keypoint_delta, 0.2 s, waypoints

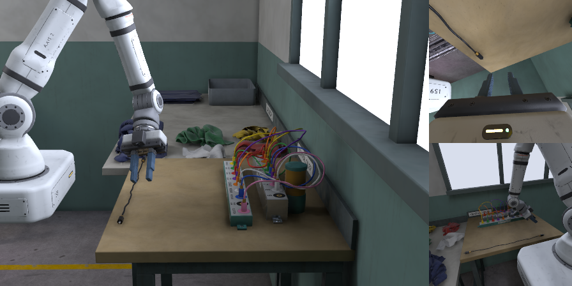R -187 446 1273, -1 72 -69, 95 -20 -22, 32. Camera 1420, 0 27 96, 100 0 0

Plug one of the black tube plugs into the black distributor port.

R462552499496463466500476480
